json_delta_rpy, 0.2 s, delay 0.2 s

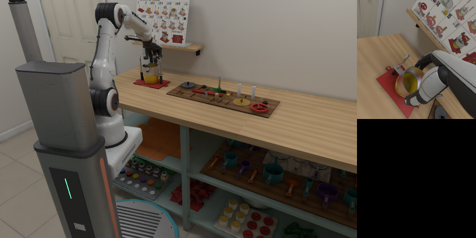R 775 67 980, 0 -1 -100, 100 7 0, 112, tips 21 -1 176, 34 133 178, 9 133 178, -14 56 92, -30 56 84. Base. Camera -795 -582 1495, 84 25 -48, 27 -96 -3

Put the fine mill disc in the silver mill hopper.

{"arm": {"position": {"x": 0.5, "y": -0.8, "z": 13.9}, "grip": 0.83}}
